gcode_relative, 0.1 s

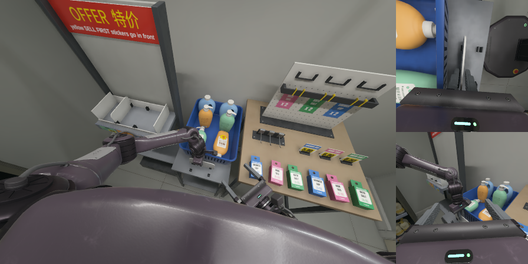R 294 -109 332, 70 69 -17, 70 -71 0, 110. L 416 45 76, -2 -14 -99, -100 9 1, 14. Base. Camera 123 12 868, 54 10 -84, 19 -98 0

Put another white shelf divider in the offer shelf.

T2 G91 G1 X0.7 Y0.1 Z0.2 A0.0 B0.0 C0.0 S0.2
